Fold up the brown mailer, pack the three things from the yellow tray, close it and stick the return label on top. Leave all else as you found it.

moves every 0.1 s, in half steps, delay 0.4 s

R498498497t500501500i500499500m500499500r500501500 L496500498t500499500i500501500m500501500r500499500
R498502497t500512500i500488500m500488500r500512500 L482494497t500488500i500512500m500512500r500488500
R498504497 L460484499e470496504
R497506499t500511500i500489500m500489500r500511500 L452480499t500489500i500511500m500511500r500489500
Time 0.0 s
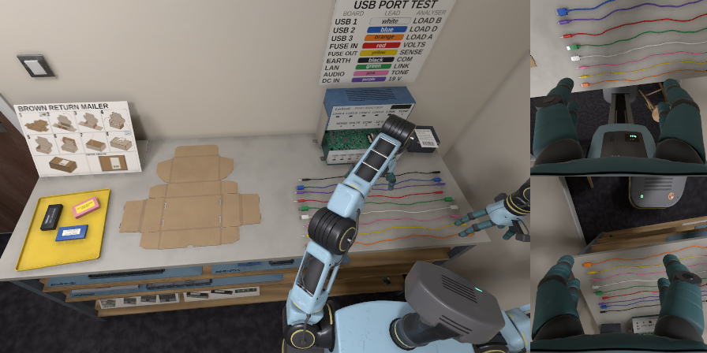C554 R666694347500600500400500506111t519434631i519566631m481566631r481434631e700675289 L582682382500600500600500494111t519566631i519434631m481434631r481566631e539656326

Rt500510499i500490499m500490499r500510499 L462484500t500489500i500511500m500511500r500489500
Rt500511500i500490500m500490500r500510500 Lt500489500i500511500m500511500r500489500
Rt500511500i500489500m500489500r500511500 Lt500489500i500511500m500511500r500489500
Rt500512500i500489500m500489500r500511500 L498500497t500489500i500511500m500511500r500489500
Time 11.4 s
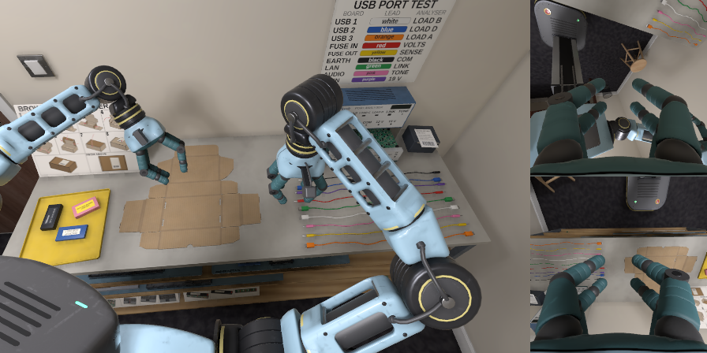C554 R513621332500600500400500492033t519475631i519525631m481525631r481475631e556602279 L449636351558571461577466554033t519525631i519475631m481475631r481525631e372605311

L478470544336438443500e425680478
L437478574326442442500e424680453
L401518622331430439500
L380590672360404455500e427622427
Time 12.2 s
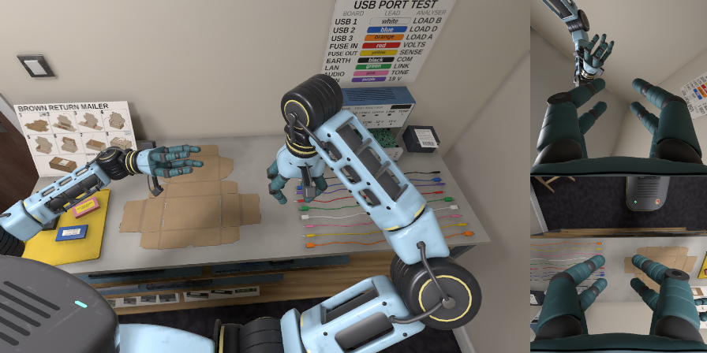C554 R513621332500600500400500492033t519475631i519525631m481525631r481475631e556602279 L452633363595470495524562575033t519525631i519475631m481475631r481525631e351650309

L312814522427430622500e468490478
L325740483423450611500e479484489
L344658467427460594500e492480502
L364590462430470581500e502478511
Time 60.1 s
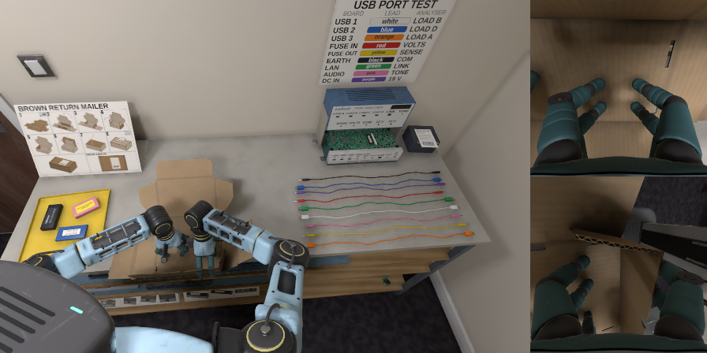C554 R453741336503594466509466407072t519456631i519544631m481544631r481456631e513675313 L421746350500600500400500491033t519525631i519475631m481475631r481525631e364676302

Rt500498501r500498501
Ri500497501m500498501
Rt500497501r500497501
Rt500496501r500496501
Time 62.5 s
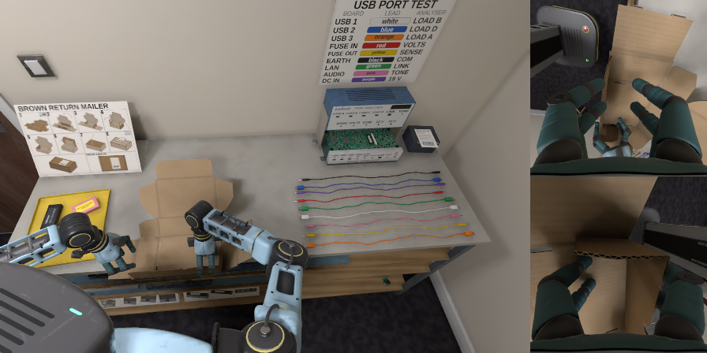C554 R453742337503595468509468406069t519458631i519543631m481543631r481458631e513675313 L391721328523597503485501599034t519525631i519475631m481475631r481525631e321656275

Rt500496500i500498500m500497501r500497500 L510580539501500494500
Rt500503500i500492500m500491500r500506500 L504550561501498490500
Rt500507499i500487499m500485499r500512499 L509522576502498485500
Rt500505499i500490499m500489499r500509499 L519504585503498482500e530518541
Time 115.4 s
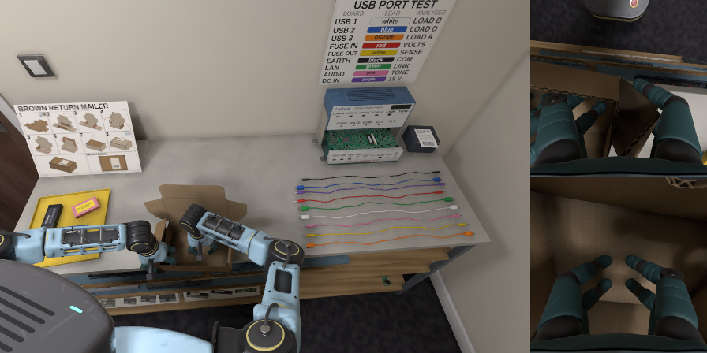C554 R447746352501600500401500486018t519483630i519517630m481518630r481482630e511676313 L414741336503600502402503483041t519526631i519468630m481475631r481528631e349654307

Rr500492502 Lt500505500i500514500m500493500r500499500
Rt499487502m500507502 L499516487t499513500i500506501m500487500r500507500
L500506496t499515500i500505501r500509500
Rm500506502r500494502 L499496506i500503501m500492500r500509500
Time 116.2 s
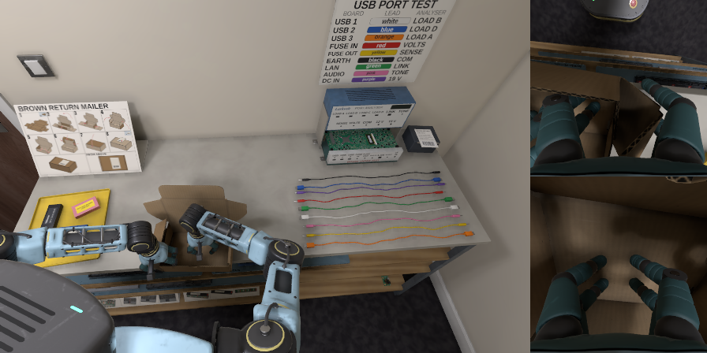C554 R447746352500600500401500486029t518477631i519522631m481523631r481477631e511676313 L414741336502600501401502483055t518540631i519469632m481463631r481536631e350654308

Ri500504501m500504501r500496501 L495440534499524503500i500493499
Rt500494501 L493426530500518500500
Rt500495501 L491412524i500495500e484454501
Ri500503501m500503501r500497501 L486400520499506498500e476448496
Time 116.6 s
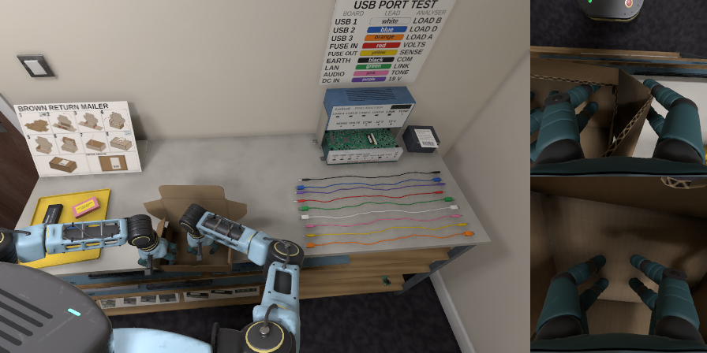C554 R447746352500600500401500486030t518476632i519522632m481523632r481477632e511676313 L413736339501600500400501491053t518538631i519469632m481462631r481538631e350651309

Rt501496501 L479396520500502496500e467448488
L460402522498502482500e442458467
Rt501497501i500502501m500502501 L441412527499500468500
Rr500498501 L431428526499500461500
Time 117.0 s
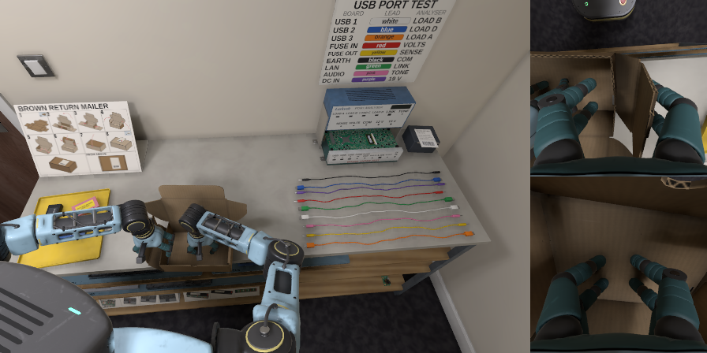C554 R447746352500600500401500486030t518476632i519523631m481523631r481477632e511676314 L412725343501600500400501499059t518538631i519463631m481462631r481538631e349647309

Rt501498501m500501501 L434444522500500462500
Ri500501501 L453464515500500474500
Rt501499501i500501500m500501501r500498500
Ri500501500m500500501r500499500
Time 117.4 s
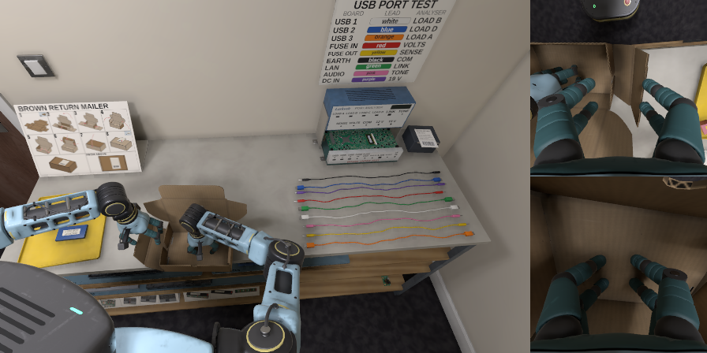C554 R447746352500600500401500485030t518476632i519523632m481523632r481478632e511676314 L406709347511599500401511500060t518538631i519462631m481462631r481538631e341640305

Rt501500500i500500501
Ri500499500
Rt500501500m500499500
Rr500501500
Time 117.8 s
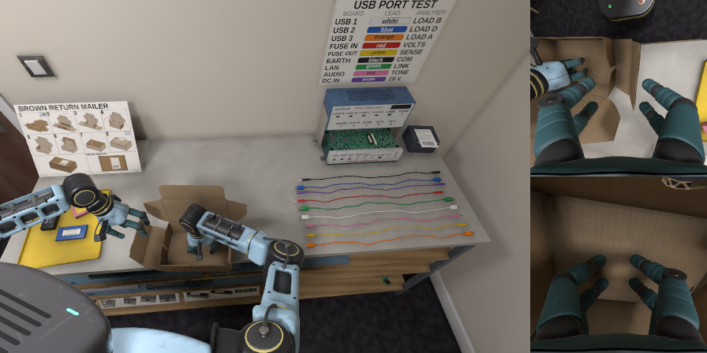C554 R447746352500600500401500485030t519476632i519523631m481523632r481477632e511676314 L399703349526597500403526500060t518538631i519462631m481462631r481538631e331639297

Rt500502500i500498500
Rm500498500 L506502501
Rt500503500i500497500 L507504503
Rm500497500r500501500
Ri500496500r500502500
Rt500504500
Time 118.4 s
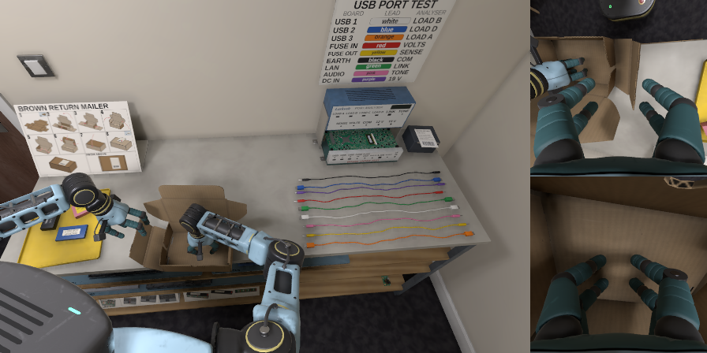C554 R447746352500600500401500485030t519477631i519523631m481523631r481477631e511676313 L399703349526597500403526500060t518538631i519462631m481462631r481538631e331639296

Rm500496500
Rt500505500i500495500r500503500
R506518499i500495499m500495499 L494504501500500496500t500492500i500508500m500508500r500492500
R504502500t500505499i500494499 L468514501499500487500t500488500i500512500m500512500r500488500
R508492502500504500500t500506499m500494499r500501500 L437530501499498472500t500488500i500512500m500512500r500488500
R519488507500512500500 L407548498501498460500t500497499i500504499m500504499r500496499
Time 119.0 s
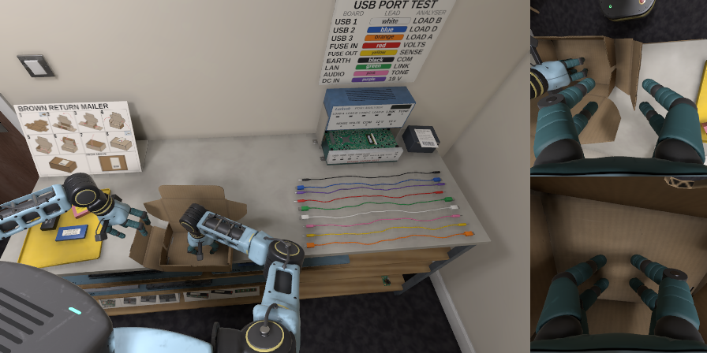C554 R447746352500600500401500485030t519477632i519523632m481523632r481478631e511676313 L399704349526597500403526500060t518538631i519462631m481462631r481538631e332640297

R531488512500522500500t500501500i500501500m500498500r500498500 L397566497502498450500t500498500i500502500m500501500r500498500
R537498510502524499500t500497500i500503500m500502500 L421584494502500450500t500496499i500505499m500504499r500495499
R533512508503520501500 L455596495502500454500t500490498i500513497m500513497r500487497
R525526506500512500500 L486598497502500461500t500499500i500501500m500501500r500499500e511554495
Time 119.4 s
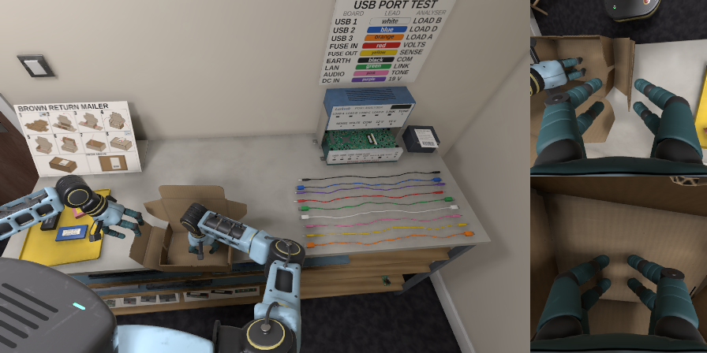C554 R449745353500600499401500487019t519482631i519518631m481519631r481481631e512676313 L392708350537593499407537500038t518527631i519473631m481473631r481528631e326643290

R515530505500506500500 L509584499501498467500i500498501m500499501r500501501e518550506
Rm500501500e494500501 L535552500502498473500e519538512
R506522501 L559520501501498478500
Rt500498501i500500501 L579496503501500483500i500499500r500501500
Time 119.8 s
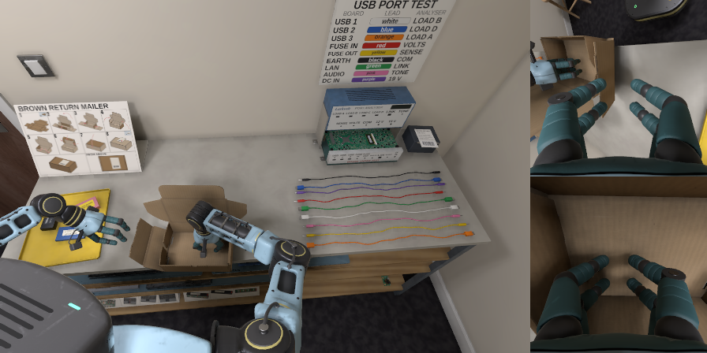C554 R453745354500600500400500498024t519480631i519520631m481520631r481479631e515675313 L383719350558581499419558500026t518521630i519479630m481479630r481521630e323649283

Rm500501501 L590484506500500488500
Rr500498501 L594486503500500493500
L594492503500500496500
L591506503e526508531
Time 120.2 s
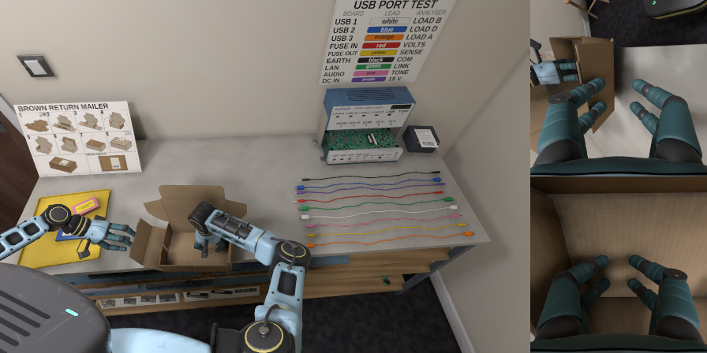C554 R453746355500600500400500499025t519480630i519521630m481521630r481480630e515675313 L388727349570571500429570499033t518525631i519475631m481475631r481525631e326655284

Ri500501502m500501502 L585518502
Rt500497502 L574522502501500502500
Rm500502502r500498502 L558520502500500504500
L539514502
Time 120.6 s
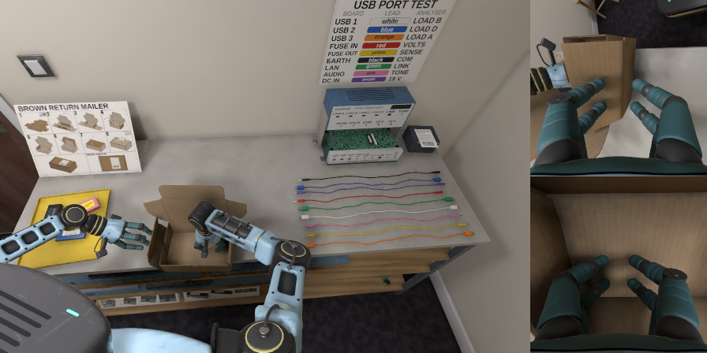C554 R453746355500600500400500499024t519480630i519521630m481520630r481480630e515675313 L404725349573568500432573499033t518525631i519475631m481475631r481525631e330658289

Rr500498501
Rm500503501
hold
Rt499497501i500502501r500497501
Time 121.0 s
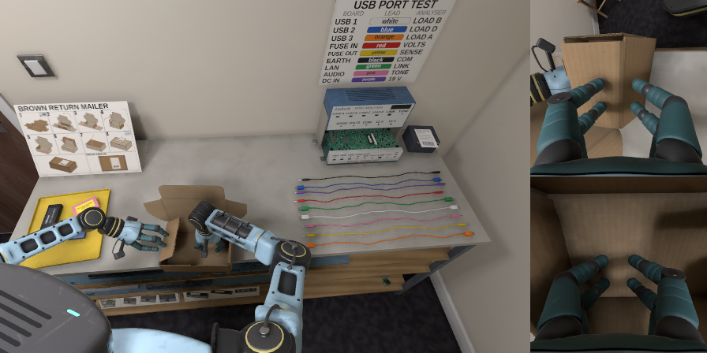C554 R453746355500600500400500499024t519480631i519520631m481520631r481480631e515675313 L414728349572569500431572500033t518525631i519475631m481475631r481525631e334660293

hold
Rm500504501 L508504502498500520500m500499500
Rt499496501 L514510501498500546500
Ri500503501 L521516499499500571500m500499501
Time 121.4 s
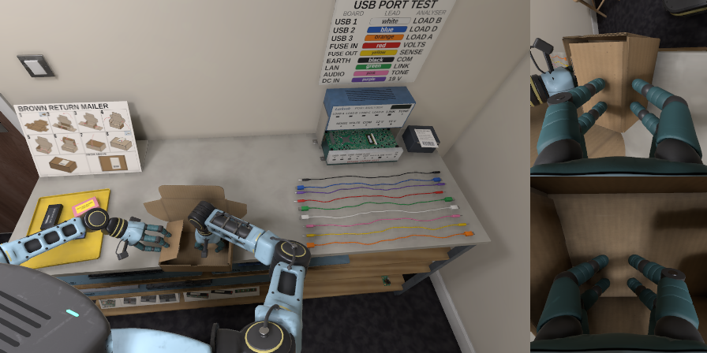C554 R453746355500600500400500499024t519480631i519520631m481520631r481479631e515675313 L414728349572569500431572500033t518525631i519475631m481476631r481525631e334660293

L522522498500500587500
L520528495501500589500e591434587
Rt500496501m500505501 L516536488500500584500
Rr500496501 L510544482501498567500
Ri500503501 L506550475501498551500
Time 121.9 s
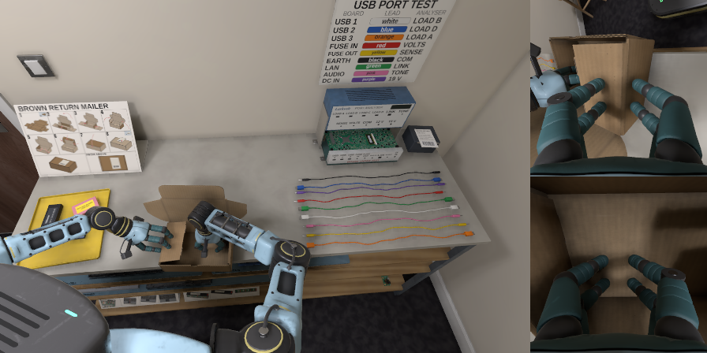C554 R453746355500600500400500500024t518479631i519520631m481520631r481480631e515675313 L416730349555584499416555499034t518525631i519475631m481475631r481525631e339653301

L503556470500500535500
Rt500495501 L502556468500500526500
Rr500495501 L500544474i500501500m500501499
Rt500494501 L502528485499500510500m500502499
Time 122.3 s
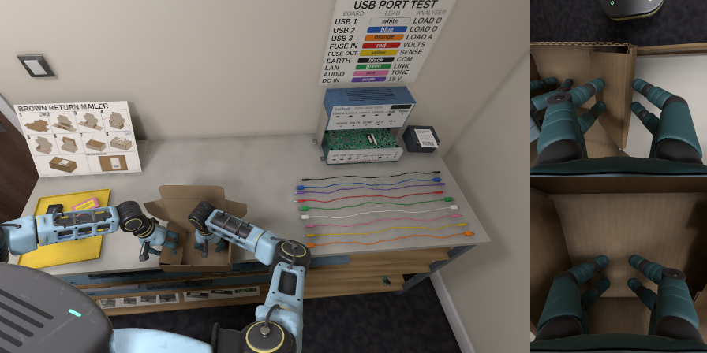C554 R453746355500600500400500499024t519480631i519521631m481521631r481480631e515675313 L418736346516599499401516499034t518525631i519474631m481474632r481525631e353647311

L501512494500500504500
Ri500503502
Rm500505502r500495502
Rt500494502 Li500502500
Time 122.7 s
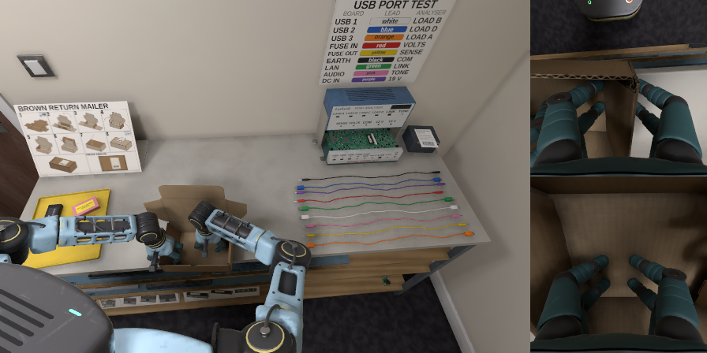C554 R453746355500600500400500499025t519480631i519521631m481521631r481480631e515675313 L418743342503600499400503499035t518525631i519474631m481474632r481525631e358649313

R506514501 L499502503t500495500i500501500r500495500
R506490501i500504502m500506502r500494502 L497502502501500497500i500501500m500501500
R506458501 L494502501500500496500t500495500i500500499m500499500r500495500
R503420501 L491500501500500493500t501500500m500499500r500495500
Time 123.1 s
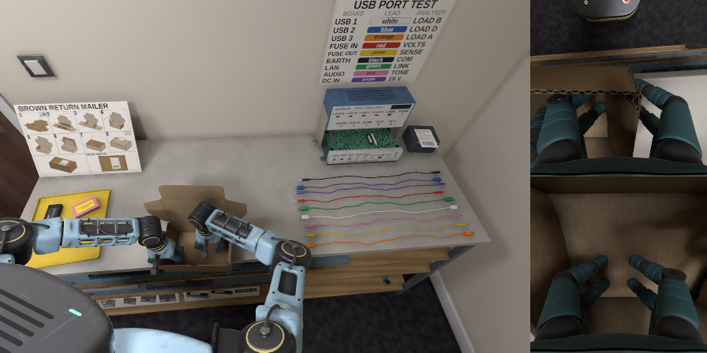C554 R453746355500600500400500499025t519479631i519521631m481520631r481480631e515675313 L418745341501600500400501499034t518525631i519474631m481474631r481525631e359650313

R496388498500502504500t500503499i500499499m500499499r500502499 L491498496499500491500t500501500m500501500r500495500
R483378496501504516500t500505499i500498499m500496499r500504499 L490498495501500490500t500494498i500510498m500511497r500492497
R463384501501506537500i500497499 L490500495501500490500t500485495i500523493m500523493r500480492
R431408507502510564500i500498499m500497499r500503499 L489500497501500490500t500479491i500533487m500533486r500470485
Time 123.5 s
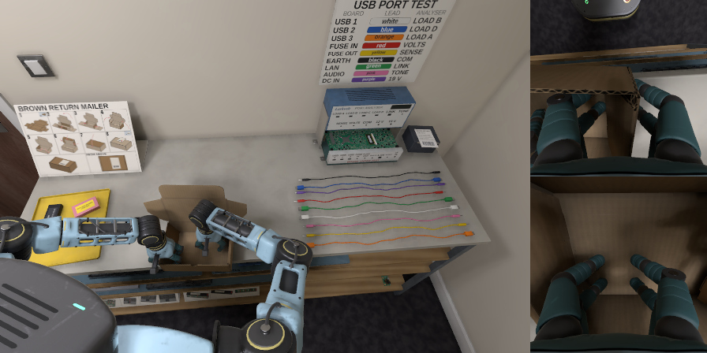C554 R454743355500600500400500500033t519474632i519524633m481525633r481475632e516675313 L417745342502600500400502499030t518521631i519474631m481474631r481521631e358650313

R403434515502514588500 L493502500499500491500r500472485
R380462515504514594500 L494502499500500493500t500488495m500524488r500478488
R368482515505510588500e485550467 Lt500492497i500519490r500485492
R362498512506506578500e459550476 L498502497m500521490
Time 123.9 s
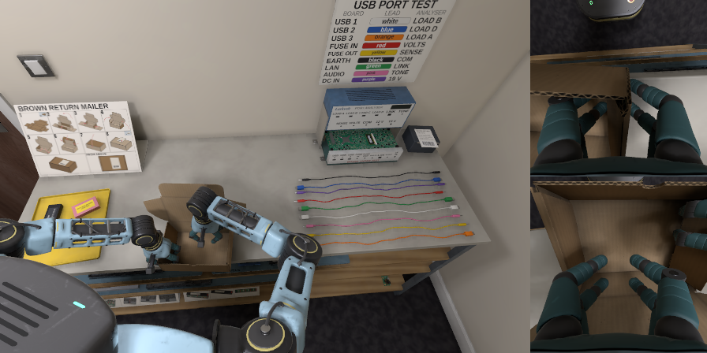C554 R451725356489599501401489502027t519478632i519522632m481522632r481478632e521670314 L416745341507600500400507499020t519515629i519479630m481479630r481515629e354650311

R368510511506504567500 Lr500485493
R389522507504502549500 L499502498t500493497
R419526503504502533500
R452520499 L501502497
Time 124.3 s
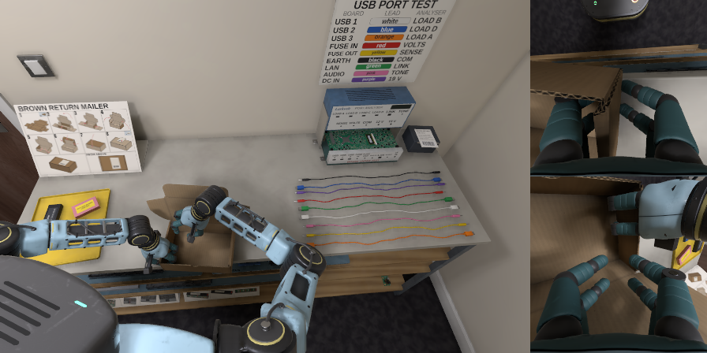C554 R428719359441581505420441507026t519479631i519521631m481521631r481479631e521677309 L415745341511599500401511499006t518509626i519487628m481486628r481507626e352650310

hold
hold
R498498497502500503500
R499498498
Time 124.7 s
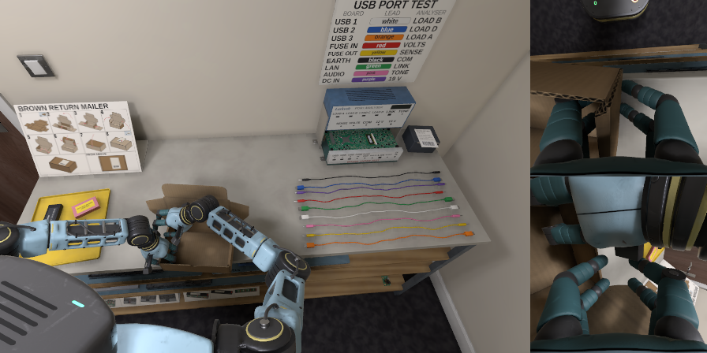C554 R414722360426567506434426507026t519479631i519521631m481521631r481479631e514682307 L415746341511599500401511499006t518509627i519487628m481486629r481507627e352650310

hold
hold
hold
Li500520489m500521488r500486493
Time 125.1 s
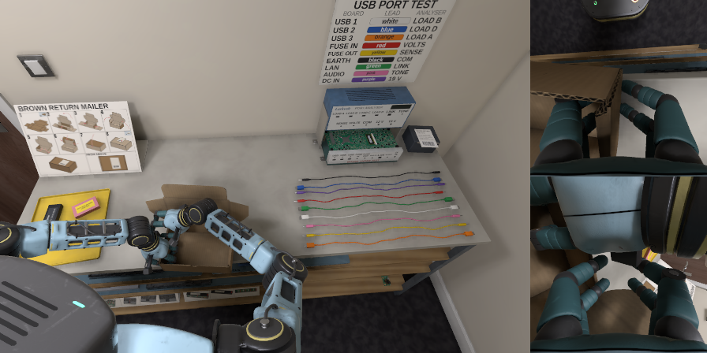C554 R412722360424565507436424506026t519479631i519521631m481521631r481479631e512683306 L415746341511599500401511499006t518509627i519487628m481486629r481508627e352650310

hold
L498496497
hold
hold
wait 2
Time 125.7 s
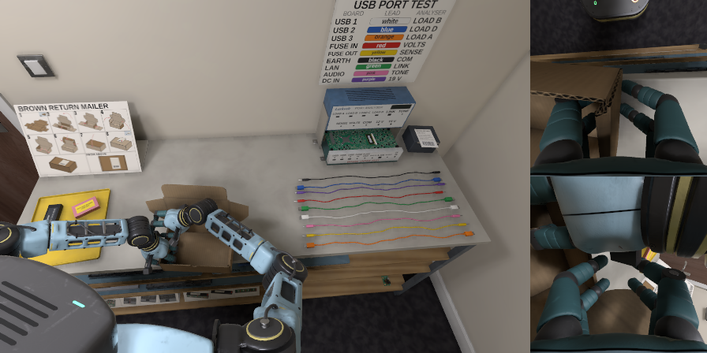C554 R412722360424564507436423506026t519479631i519521631m481521631r481479631e512683306 L415746341511599500401511499005t518509627i519487628m481486629r481508627e352650310

R501510497 Lt500495499i500518490m500519490r500488495
R501518497 Lt500497500i500516492m500517492r500491497
R501524497 Lt500498500i500514493m500515493r500493498
R501526497t500499500 Li500512494m500513494r500494498
R501528497 Lt500498499i500510494m500512494
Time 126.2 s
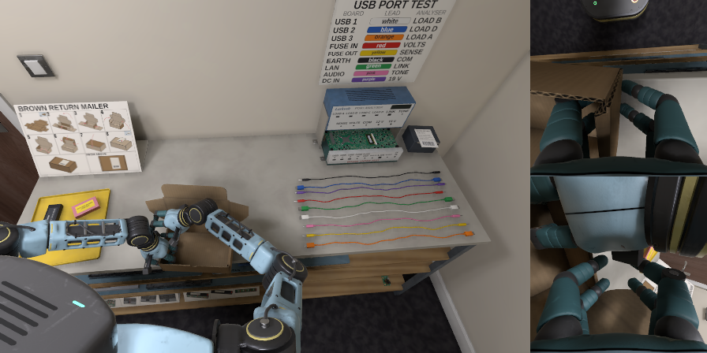C554 R412722360424564507436423506026t519479631i519521631m481521631r481479631e512683306 L414746341511599500401511499005t518509627i519487628m481486629r481508627e352650310

R501530497t500494501r500496501 Lt500498499i500509495m500511494
Rt500491502r500493502 Li500507496m500509495r500494497
Rt500488503r500489504 Li500506497m500507496
R500520500t500485504r500486505 Li500505498m500506497
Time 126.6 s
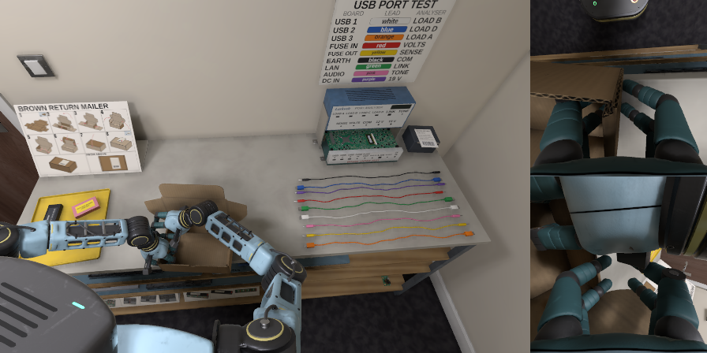C554 R412725360424564507436423506020t518485630i519521631m481521631r481484629e512684306 L414746341511599500401511499006t518511628i519488628m481487628r481509628e352650310

Rt500483504r500484505 Lt500497499
Rt500481505r500482505
Rt500479505r500480505
Rt500478505r500479505 Lr500494497
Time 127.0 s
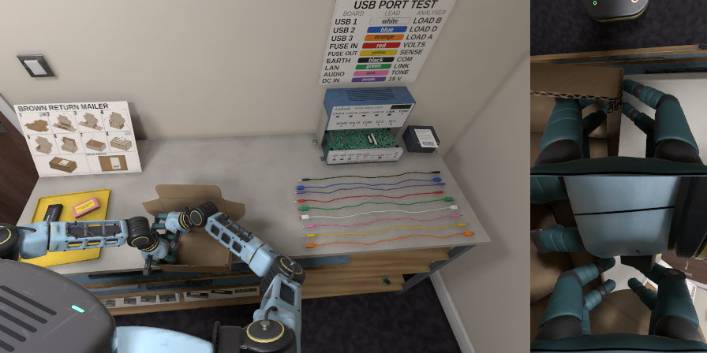C554 R412726360424564507436423506016t519488628i519521631m481521631r481488628e511684306 L415746341511599500401511499006t518512628i519489627m481488627r481510628e352651310

R501522502t500477504r500478505
R501524502t500477504r500478505 Li500505498
Rt500477503r500478504 Lm500505498
Rt500477503r500477504
